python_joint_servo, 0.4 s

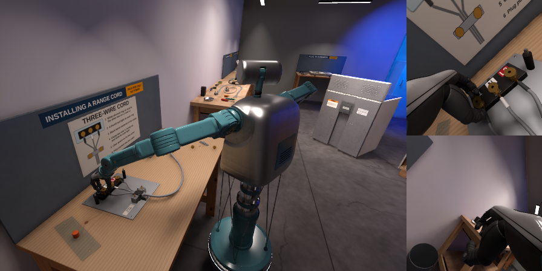R joints 43 109 -93 122 -71 -45 164, 376 -498 132, 65 2 -76, 76 -16 64, 18, tips 17 23 106, 17 70 108, 6 44 75. L joints 32 92 -61 69 101 -23 7, 374 720 51, 0 0 -100, -86 -51 0, 36, tips 15 -21 124, 24 -72 125, 7 -73 125. Torso joints 346. Base. Camera -474 868 723, 65 -61 -45, -67 -74 4
right.servo_j([0.747, 1.899, -1.617, 2.127, -1.232, -0.790, 2.865])
right.gripper.move(0.018)
right.move_thumb(0.017, 0.023, 0.106)
right.move_index(0.017, 0.070, 0.108)
right.move_middle(0.006, 0.044, 0.075)
left.servo_j([0.558, 1.614, -1.056, 1.200, 1.765, -0.395, 0.123])
left.gripper.move(0.036)
left.move_thumb(0.015, -0.021, 0.124)
left.move_index(0.024, -0.072, 0.125)
left.move_middle(0.007, -0.073, 0.125)
torso.move(0.346)
base.move(0.000, 0.000, 0.000)

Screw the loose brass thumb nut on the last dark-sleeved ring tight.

right.gripper.move(0.019)
left.servo_j([0.544, 1.605, -1.009, 1.301, 1.179, -0.539, 0.933])
left.gripper.move(0.017)
left.move_thumb(0.015, -0.031, 0.123)
left.move_index(0.024, -0.067, 0.125)
left.move_middle(0.006, -0.067, 0.124)
